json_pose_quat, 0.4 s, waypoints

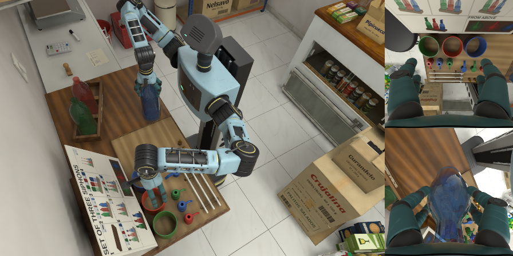R 276 -105 230, 0 1 -100, -87 50 1, 65, tips 20 -41 131, 19 40 131, -19 43 131, -19 -41 131. L 465 346 290, 0 0 -100, 0 -100 0, 112, tips 19 66 131, 19 -66 131, -19 -66 131, -19 66 131. Base. Camera 544 660 1165, -31 -44 -84, -87 49 7
{"right": {"position": [0.276, -0.105, 0.230], "rotation": [0.002, -0.500, 0.866, 0.006], "gripper": 0.065, "thumb": [0.020, -0.041, 0.131], "index": [0.019, 0.040, 0.131], "middle": [-0.019, 0.043, 0.131], "ring": [-0.019, -0.041, 0.131]}, "left": {"position": [0.465, 0.346, 0.290], "rotation": [0.001, 1.000, 0.000, -0.001], "gripper": 0.112, "thumb": [0.019, 0.066, 0.131], "index": [0.019, -0.066, 0.131], "middle": [-0.019, -0.066, 0.131], "ring": [-0.019, 0.066, 0.131]}, "base": [0.000, 0.000, 0.000]}

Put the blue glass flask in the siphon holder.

{"right": {"position": [0.368, -0.249, 0.260], "rotation": [0.000, -0.498, 0.867, 0.001], "gripper": 0.051, "thumb": [0.018, -0.009, 0.124], "index": [0.019, -0.007, 0.115], "middle": [-0.019, -0.006, 0.115], "ring": [-0.019, 0.007, 0.115]}, "left": {"position": [0.465, 0.347, 0.289]}}
